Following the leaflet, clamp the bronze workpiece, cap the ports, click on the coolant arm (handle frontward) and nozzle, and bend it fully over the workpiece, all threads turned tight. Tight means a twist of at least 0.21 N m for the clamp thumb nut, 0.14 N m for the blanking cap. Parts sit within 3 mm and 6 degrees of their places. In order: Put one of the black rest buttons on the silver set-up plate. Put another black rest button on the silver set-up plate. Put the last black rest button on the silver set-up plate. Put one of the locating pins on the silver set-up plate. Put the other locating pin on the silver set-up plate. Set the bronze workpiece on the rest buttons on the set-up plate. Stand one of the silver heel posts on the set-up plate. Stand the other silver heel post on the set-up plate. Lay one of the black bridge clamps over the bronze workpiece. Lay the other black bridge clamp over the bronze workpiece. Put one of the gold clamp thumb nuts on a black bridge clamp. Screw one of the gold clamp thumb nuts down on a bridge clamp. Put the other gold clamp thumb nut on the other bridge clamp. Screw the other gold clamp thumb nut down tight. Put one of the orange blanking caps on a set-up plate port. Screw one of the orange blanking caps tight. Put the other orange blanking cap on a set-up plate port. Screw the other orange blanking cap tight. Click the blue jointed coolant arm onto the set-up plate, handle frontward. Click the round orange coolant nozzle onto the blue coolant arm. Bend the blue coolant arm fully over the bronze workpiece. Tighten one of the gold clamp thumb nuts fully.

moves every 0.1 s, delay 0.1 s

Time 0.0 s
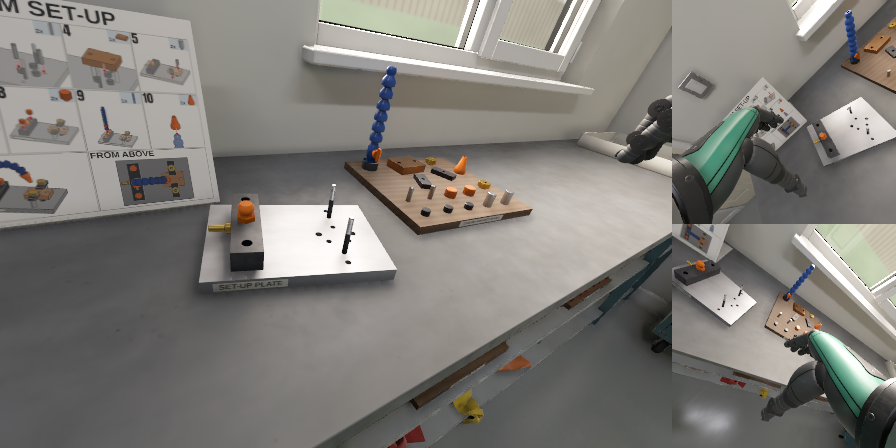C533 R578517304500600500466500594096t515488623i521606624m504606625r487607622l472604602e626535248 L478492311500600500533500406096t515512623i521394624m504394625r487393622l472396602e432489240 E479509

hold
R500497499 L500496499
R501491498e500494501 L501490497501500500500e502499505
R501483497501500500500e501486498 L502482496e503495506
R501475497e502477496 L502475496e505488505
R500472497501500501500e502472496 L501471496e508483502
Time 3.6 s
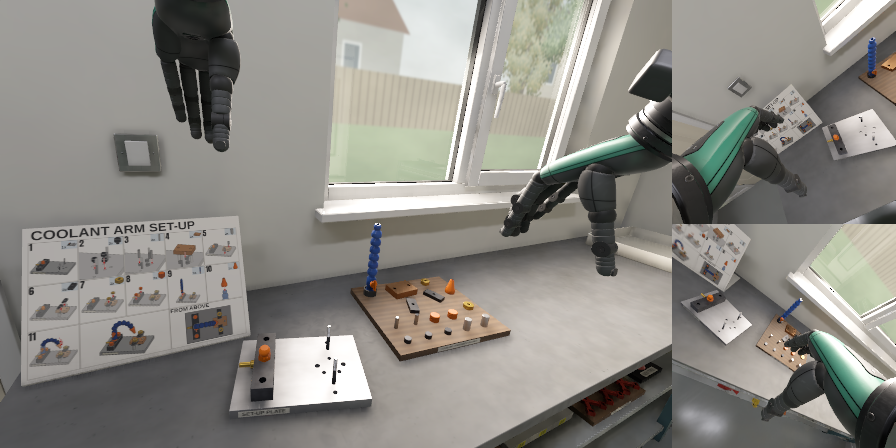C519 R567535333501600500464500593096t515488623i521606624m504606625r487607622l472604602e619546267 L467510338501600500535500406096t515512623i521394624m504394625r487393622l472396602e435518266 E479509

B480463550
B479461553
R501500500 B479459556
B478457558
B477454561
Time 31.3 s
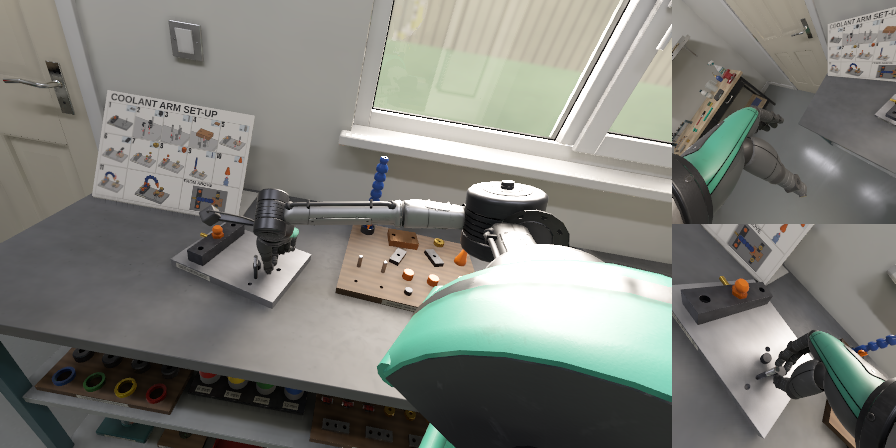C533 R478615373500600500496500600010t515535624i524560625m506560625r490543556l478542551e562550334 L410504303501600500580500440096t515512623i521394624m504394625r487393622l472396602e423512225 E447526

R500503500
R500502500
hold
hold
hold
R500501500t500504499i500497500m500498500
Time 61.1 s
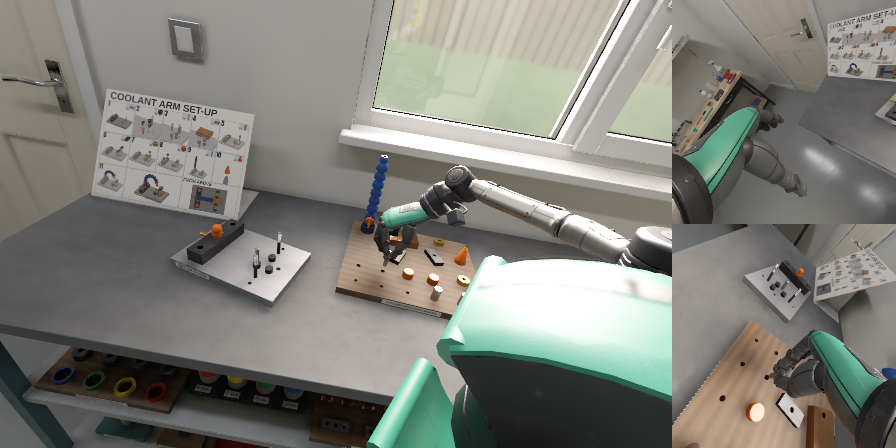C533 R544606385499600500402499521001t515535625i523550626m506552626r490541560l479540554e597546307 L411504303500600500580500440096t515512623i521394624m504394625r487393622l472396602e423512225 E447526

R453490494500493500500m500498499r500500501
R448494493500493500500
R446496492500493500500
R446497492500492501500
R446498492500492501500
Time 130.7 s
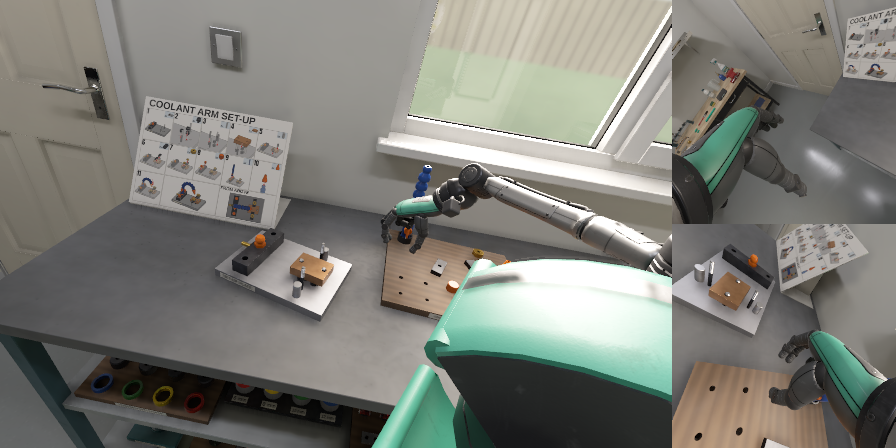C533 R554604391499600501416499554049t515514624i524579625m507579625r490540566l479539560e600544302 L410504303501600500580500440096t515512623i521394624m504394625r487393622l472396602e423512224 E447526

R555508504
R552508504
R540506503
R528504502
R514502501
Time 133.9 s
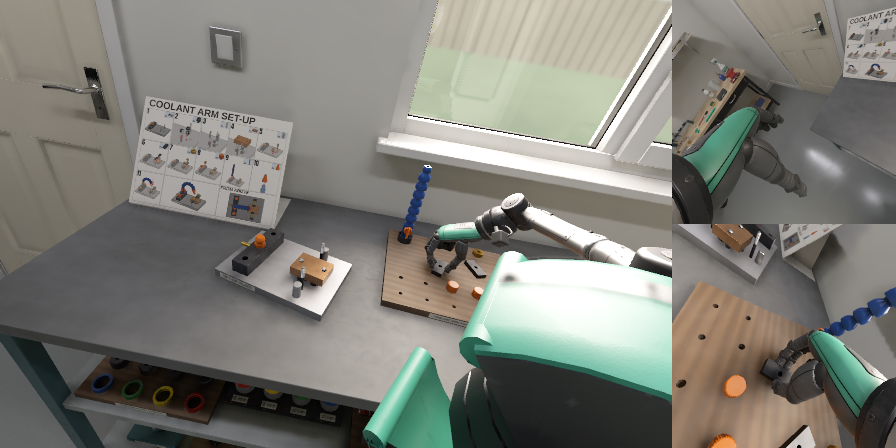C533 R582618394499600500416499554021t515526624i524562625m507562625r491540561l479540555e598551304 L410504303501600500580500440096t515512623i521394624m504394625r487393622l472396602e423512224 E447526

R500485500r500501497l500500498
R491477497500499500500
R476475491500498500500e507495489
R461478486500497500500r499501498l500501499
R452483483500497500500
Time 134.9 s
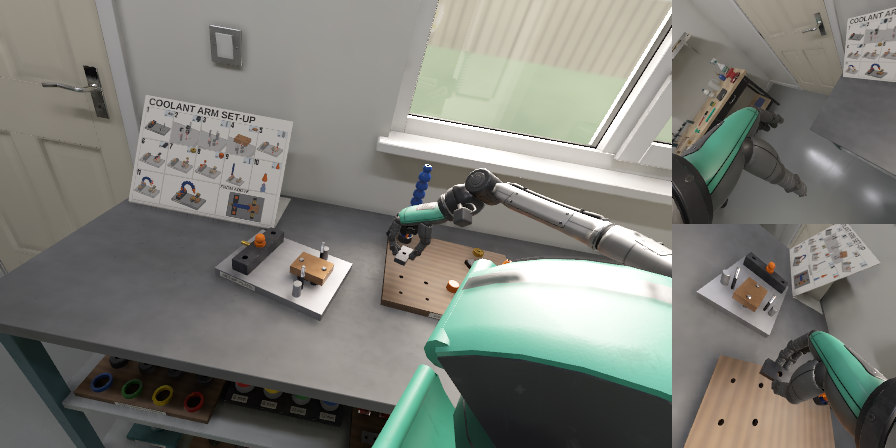C533 R550603382500600500412500548021t515526624i524562625m507562625r490543556l478542551e603544296 L411504303500600500580500440096t515512623i521394624m504394625r487393622l472396602e424512224 E447526

R445488480500496500500
R445488480500496500500e495497510
R445488480500497501500
R446488481500497501500
R447490481500497500500
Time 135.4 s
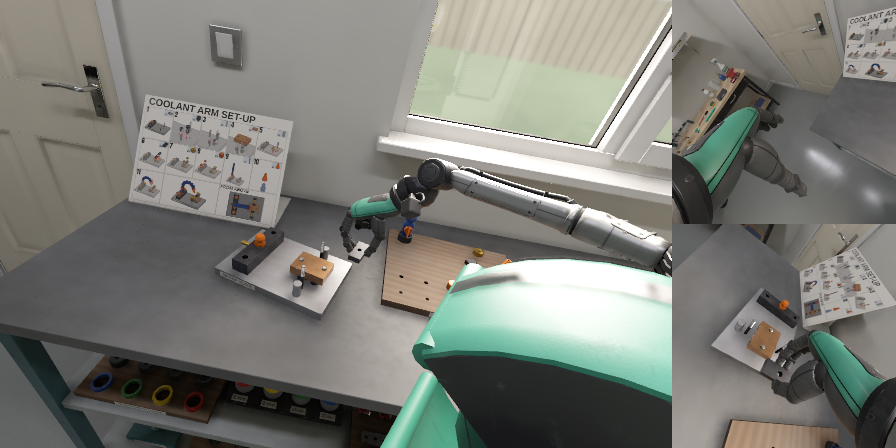C533 R522597372500600500410500543021t515526624i524562625m507562625r490543556l478542551e600541301 L411503303501600500580500440096t515512623i521394624m504394625r487393622l472396602e424512224 E447526

R448491482500497500500
R451495482500497501500
R462501486500497501500
R477509491
R489511496
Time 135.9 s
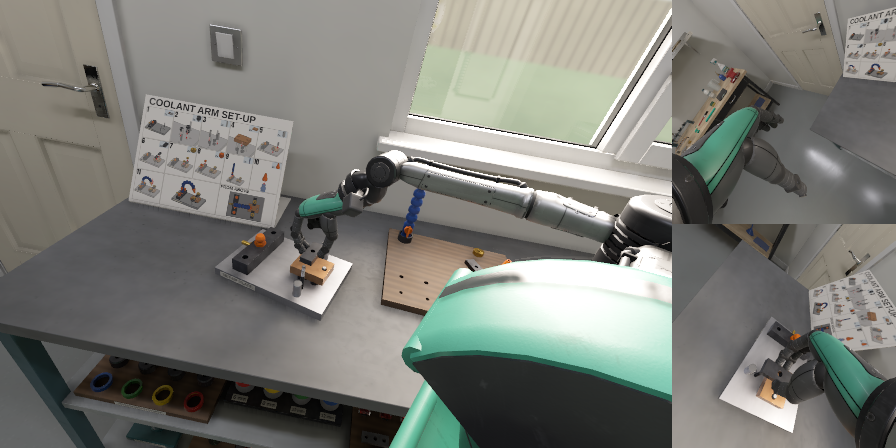C533 R499595364500600500407500538021t515526624i524562625m507562625r490543556l478542551e594540311 L411503303501600500580500440096t515512623i521394624m504394625r487393622l472396602e424511224 E447526

R496508498
hold
hold
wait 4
R499501499500499500500
R499504498500498500500
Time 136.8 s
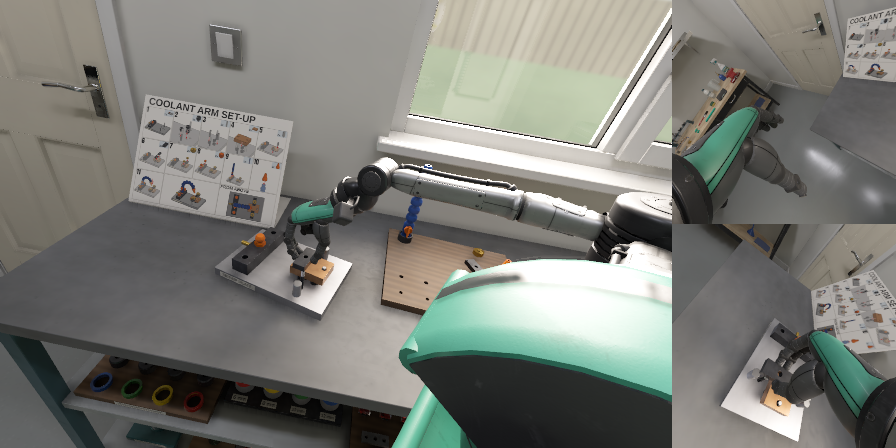C533 R497598363499600500407499538021t515526624i524562625m507562625r490543556l478542551e592540313 L411503303501600500580500440096t515512623i521394624m504394625r487393622l472396602e424512224 E447526

R499505498
R499505499
R499504500
R500504500
R500504500500499500500
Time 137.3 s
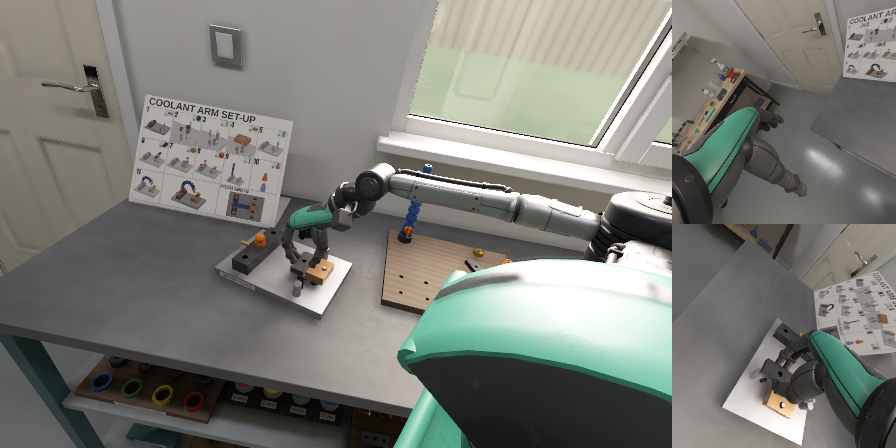C533 R497601363499600500407499536021t515526624i524562625m507562625r490543556l478542551e591540313 L411503303501600500580500440096t515512623i521394624m504394625r487393622l472396602e424512224 E447526

R500504499m499491497
R500503499
hold
hold
hold
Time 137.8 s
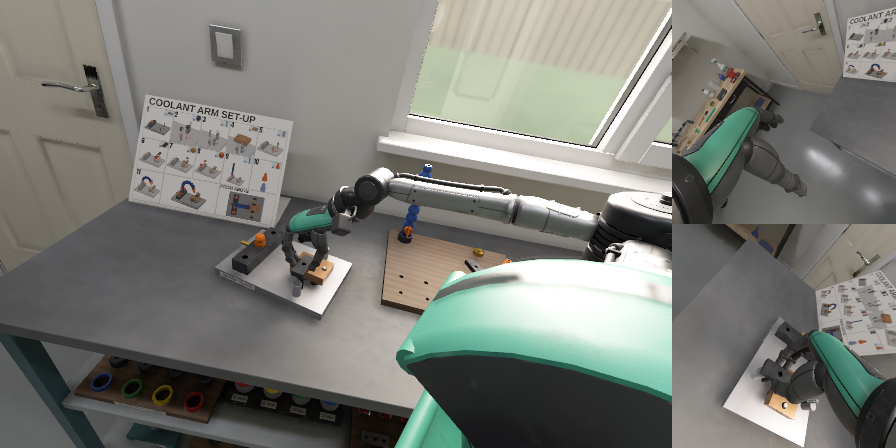C533 R497602363499600500406499535021t515526624i524562625m506562626r490543556l478542551e591540314 L411503303501600500580500440096t515512623i521394624m504394625r487393622l472396602e424512224 E447526

R500502500500502500500
R501505500500503500500
R501509499
R500510500
R500510500
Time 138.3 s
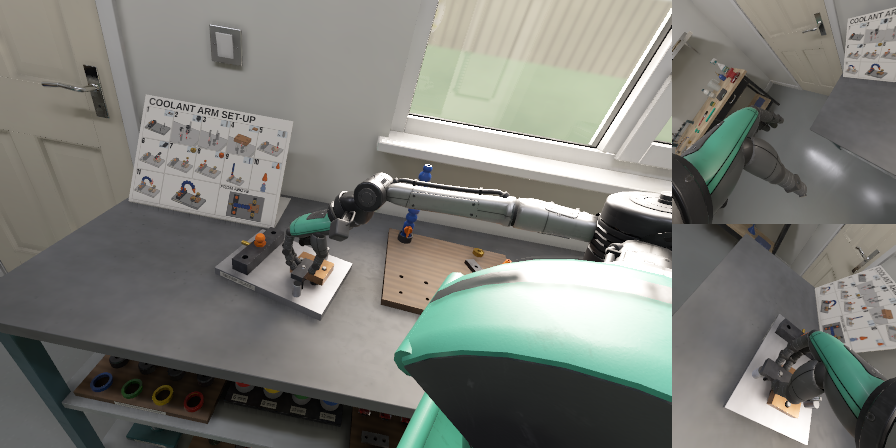C533 R497605363499600500407499538021t515526624i524562625m506562626r490543556l478542551e591540314 L411503303501600500580500440096t515512623i521394624m504394625r487393622l472396602e424512224 E447526

R500509500
hold
hold
hold
R500501499t500514496i499493498m500493497
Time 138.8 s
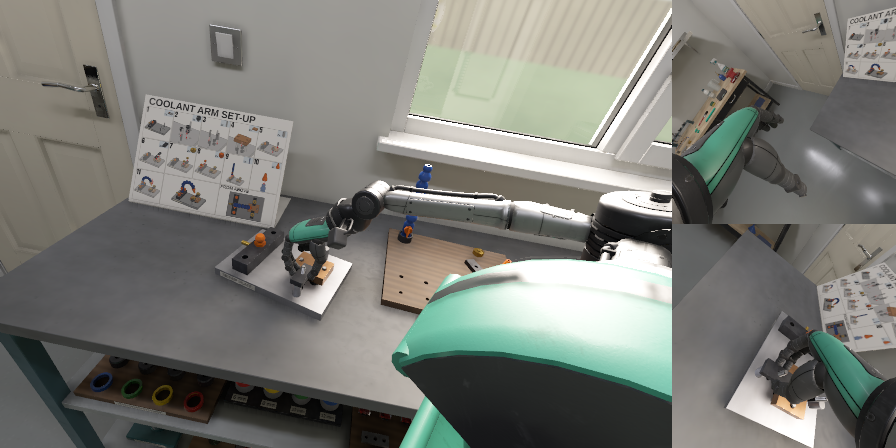C533 R497608363499600500407499538021t515526624i524562625m506562626r490543556l478542551e590540315 L411503303501600500580500440096t515512623i521394624m504394625r487393622l472396602e424512224 E447526

Rt500505499i500498499m500498499
R500501500t500499500i500501500m500501500
R500501500t500499500i500502500
Rt500498500i500502500m500502500
R500499500t500498500i500503500m500503500
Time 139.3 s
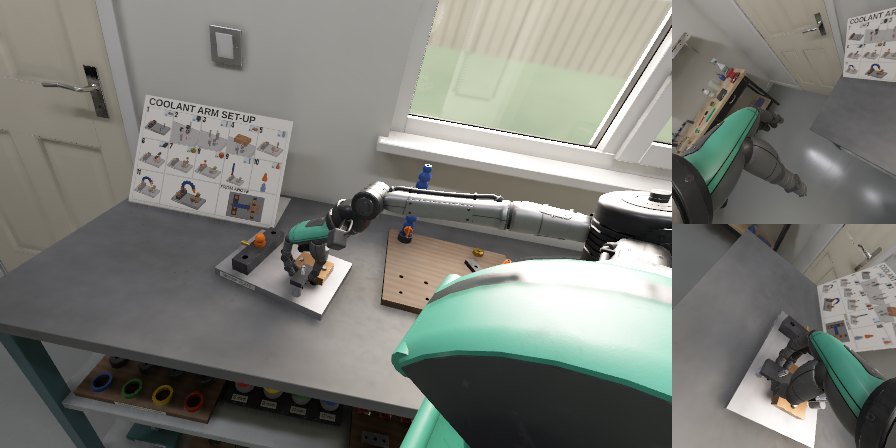C533 R497609363499600500407499538025t515524625i524564625m506564626r490543556l478542551e590540315 L411503303501600500580500440096t515512623i521394624m504394625r487393622l472396602e424512224 E447526

R500491500t500495500i500506500m500507500r500499501l500499501e502503498
R502483500501501500500t500491500i500511500m500512500r500499502e506503494
R508479502500505500500t500491500i500512500m500513500r500498506l501498505
R515480504500509500500t500495500m500509499r500499504l500499504
R522488506500514500500m500504499r500497505l500499503
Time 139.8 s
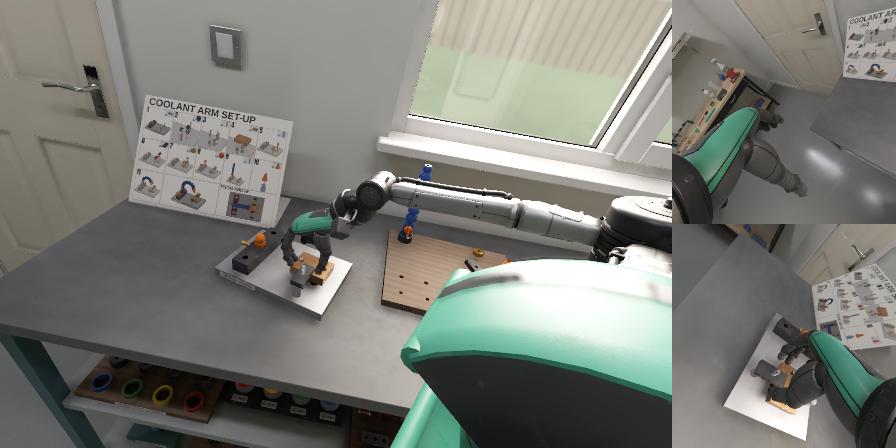C533 R499603363499600500409499542046t515515625i524576625m507577626r490541559l478540554e592541313 L411504303501600500580500439096t515512623i521394624m504394625r487393622l472396602e424512224 E447526

R526494508500517500500r500498503l501498503
R529500508500519500500r500499503l501499503
R530501509500520500500r500500502
R531501509500520500500
R531501509500520500500r500500502l500500501
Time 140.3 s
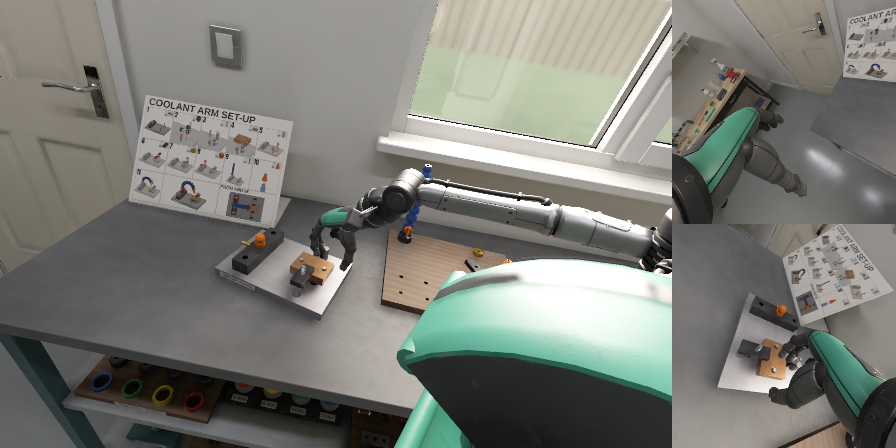C533 R512601368499600501426499568049t515515625i524579625m507579625r490539564l479539558e598538304 L411504303501600500580500440096t515512623i521394624m504394625r487393622l472396602e424512224 E447526

R531502509500520500500r500501501l500500501e508499485
R531502509500520500500r500501501e507501486
R531502509500520500500
R531502509500520500500
R531502509500520500500
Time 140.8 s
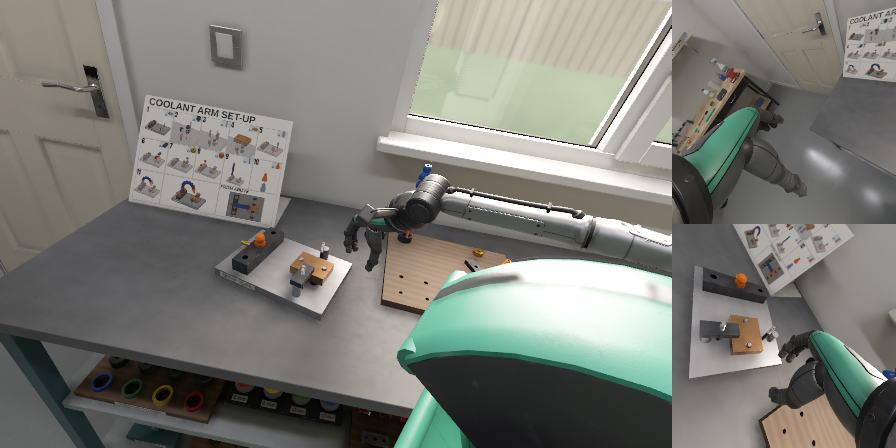C533 R528602372499600500454499589049t515515625i524579625m507579625r490540566l479539559e602537296 L411504303501600500580500440096t515512623i521394624m504394625r487393622l472396602e424512224 E447526

R531502509500520499500
R531502509500520499500
R530501509500520500500
R530501509500520500500e502503495
R528501509500519500500e502504496
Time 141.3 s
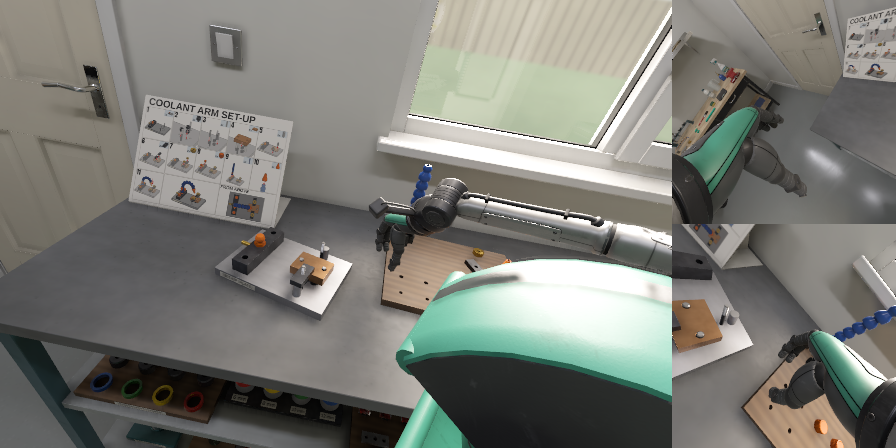C533 R543603377499600500488499599049t515515625i524579625m507579625r490540566l479539559e604536292 L411504303501600500580500440096t515512623i521394624m504394625r487393622l472396602e424512224 E447526

R518501506500512500500
R507500502500505499500
hold
hold
hold
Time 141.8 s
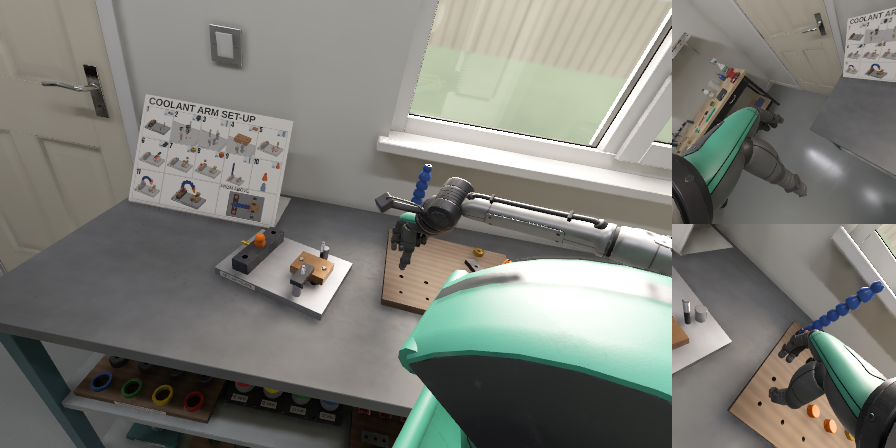C533 R550603379500600501503499600049t515515625i524579625m507579625r490540566l479539559e605537291 L411503303501600500580500439096t515512623i521394624m504394625r487393622l472396602e424511224 E447526

hold
R512501503500508500500
R524502507500516501500
R532502509500520501500
R531501509500520500500
R531501509500520499500
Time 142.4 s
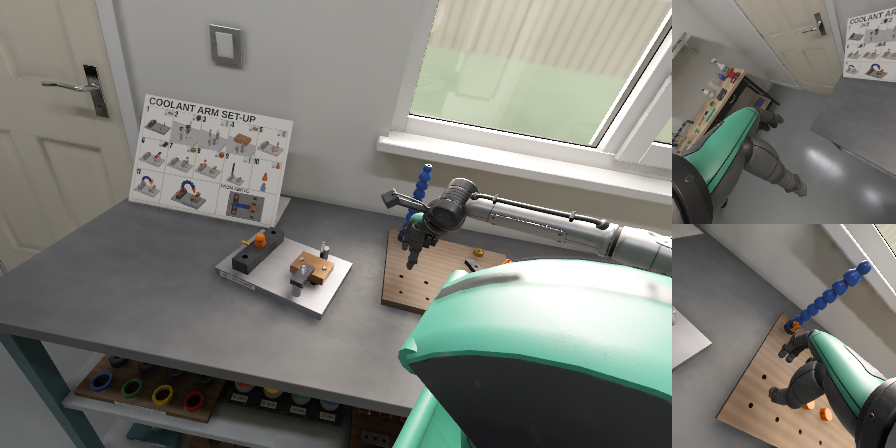C533 R557604381499600500520500598049t515515625i524579625m507579625r490540566l479539559e605537291 L411503303501600500580500439096t515512623i521394624m504394625r487393622l472396602e424511224 E447526

R530502509500520500500
R530502509500520500500e498505506
R530502509500520500500
R530501509500520500500
R531502509500520499500
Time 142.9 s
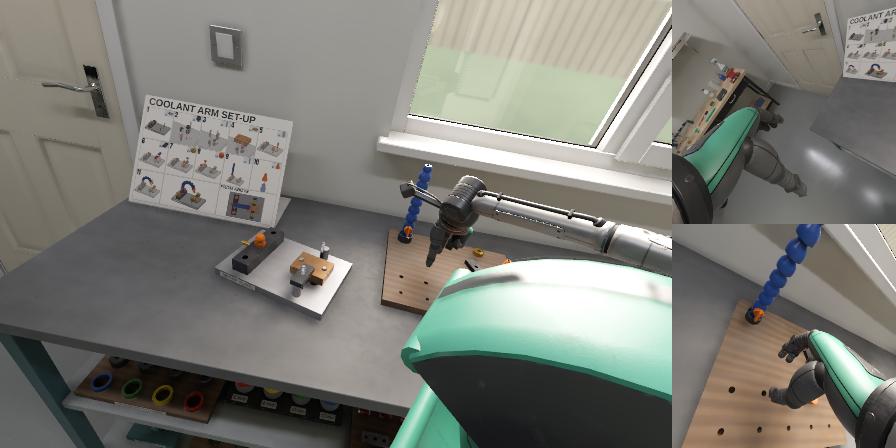C533 R573605386499600501553500585049t515515625i524579625m507579625r490540566l479539559e604538293 L411503303501600500580500440096t515512623i521394624m504394625r487393622l472396602e424512224 E447526

R530502509500520499500
R530502509500520500500
R530501509500520500500
R531501509500520500500
R531502509500520500500
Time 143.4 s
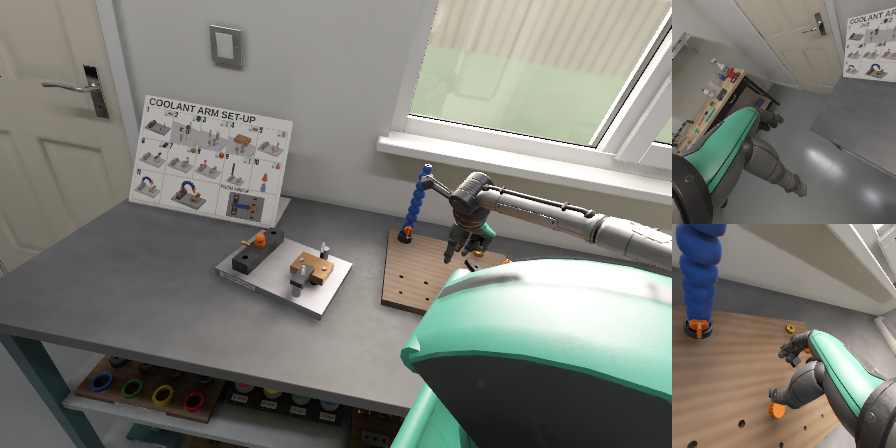C533 R588606391499600501579501561049t515515625i524579625m507579625r490540566l479539559e602539298 L411504303501600500580500440096t515512623i521394624m504394625r487393622l472396602e424512224 E447526

R530502509500520500500
R528502508500519499500
R527501508500518499500
R522501506500515500500e492506513
R515500504500510500500
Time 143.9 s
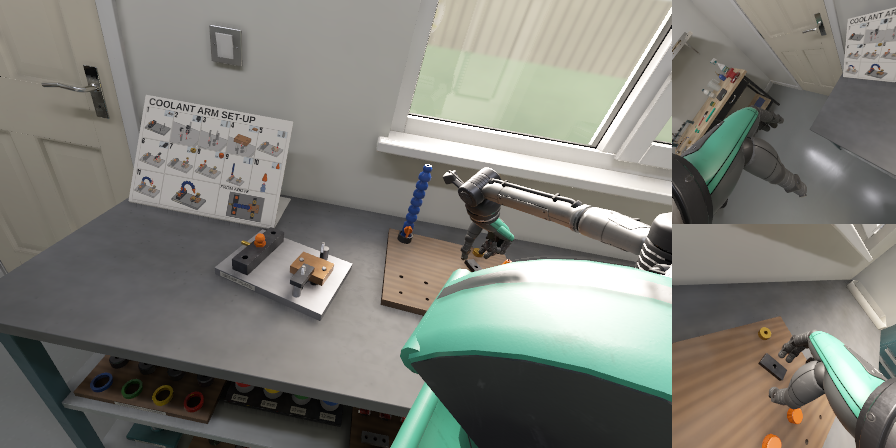C533 R603607395499600500595501531049t515515625i524579625m507579625r490540566l479539559e598540305 L411504303501600500580500440096t515512623i521394624m504394625r487393622l472396602e424512224 E447526

R507500502500505499500
R503500501500502499500
hold
R501499500
hold
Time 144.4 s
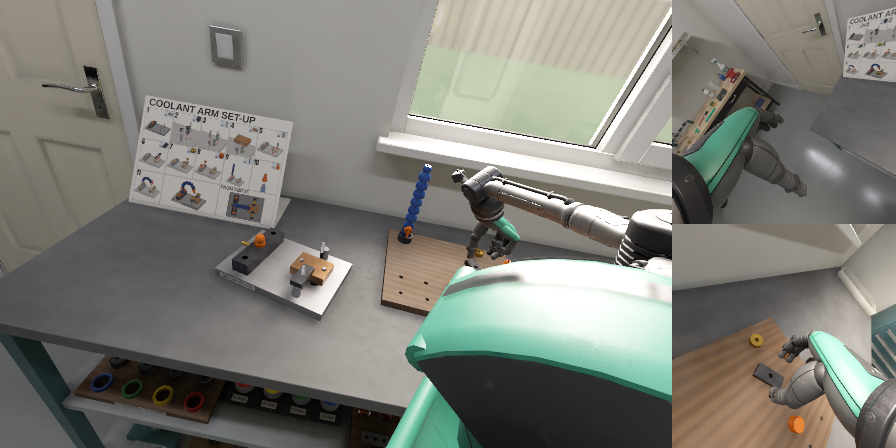C533 R607608397499600500598500522049t515515625i524579625m507579625r490540566l479539559e596541308 L411504303501600500580500440096t515512623i521394624m504394625r487393622l472396602e423512224 E447526

hold
hold
R500505500t500503500i500497500m500498500
R501511500t500505500i500495500m500495500
R502515500t500505500
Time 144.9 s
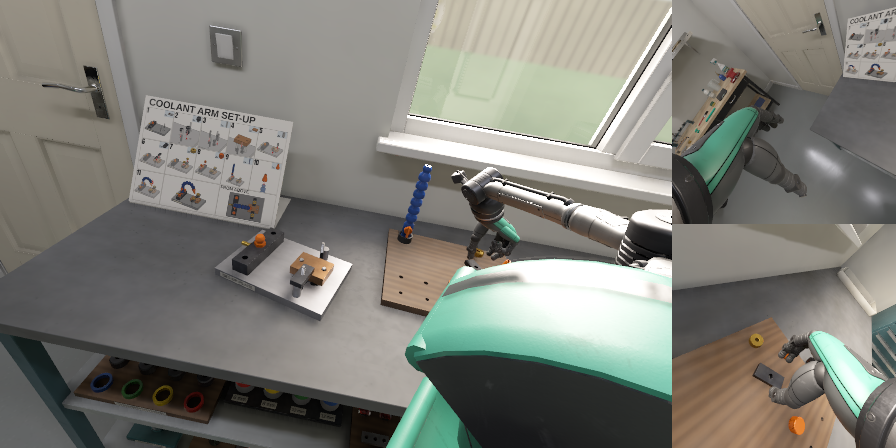C533 R607609397500600500598500522047t515516625i524577625m507578625r490540566l479539559e596541308 L411504303501600500580500440096t515512623i521394624m504394625r487393622l472396602e423512224 E447526

R502517499500501500500t500505500i500495500m500495500
R500515499t500505500i500495500m500495500
R500513500t500505500i500495500m500495500
R500509500t500505500i500495500m500495500
R500506500t500505500i500495500m500495500
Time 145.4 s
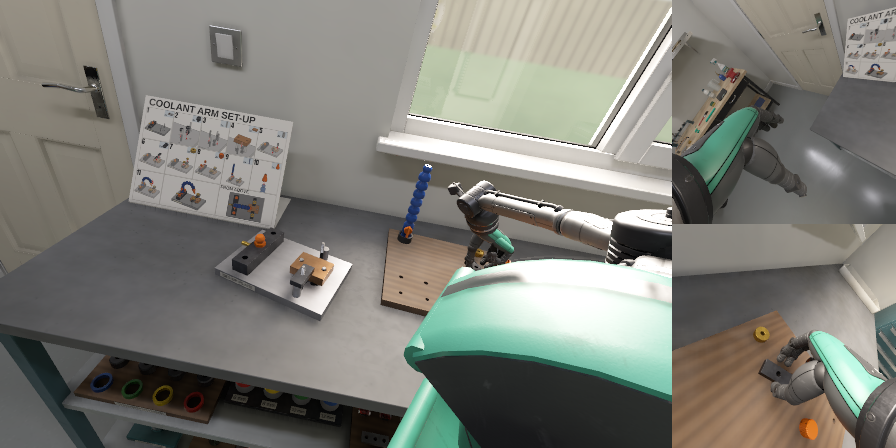C533 R608617397500600500598500521031t515523625i524570625m507570625r490540566l479539559e594542310 L411504303501600500580500440096t515512623i521394624m504394625r487393622l472396602e423512224 E447526

Rt500505500i500495500m500495500
Rt500505500i500495500m500495500
Rt500500499i500494500m500495500
Rt500504499i499498500m500499500
Rt501512497i499496498m500497498r500500499l500501499
